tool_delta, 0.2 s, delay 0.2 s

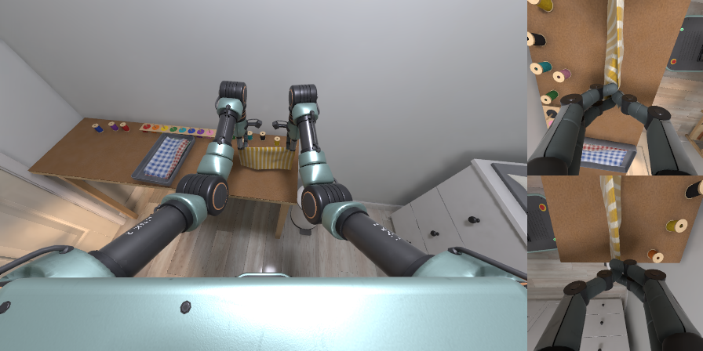R 113 540 500, -1 100 6, 5 -6 100, 0, tips 0 1 141, 12 0 144, -12 6 146. L -87 540 508, 1 100 3, -4 3 -100, 0, tips 0 4 143, 12 -5 144, -12 -6 144. Base. Head 0 56. Camera 710, 0 83 56, 100 0 0

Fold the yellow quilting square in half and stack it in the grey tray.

R526532496488504478500t500514492i500489495m500484492 L477505493505502479500t500483490i500512494m500513494 B500500500
